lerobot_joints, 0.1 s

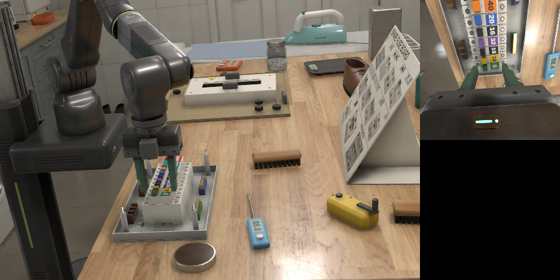R joints 52 56 53 0 71 -142, 409 -557 956, 0 0 -100, 100 -1 0, 51. Torso joints 481. Base. Camera 652 -1546 1460, -12 92 -38, 99 9 -10
{"j1.pos": 52.2, "j2.pos": 55.8, "j3.pos": 53.1, "j4.pos": -0.1, "j5.pos": 71.2, "j6.pos": -141.8, "grip.pos": 46, "t1.pos": 480.7, "forward.pos": 0.0, "left.pos": 0.0, "turn_left.pos": 0.0}

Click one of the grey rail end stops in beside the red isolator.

{"j1.pos": 50.6, "j2.pos": 51.8, "j3.pos": 57.2, "j4.pos": -0.1, "j5.pos": 71.1, "j6.pos": -137.7, "grip.pos": 55, "t1.pos": 480.7, "forward.pos": 0.0, "left.pos": 0.1, "turn_left.pos": 0.0}
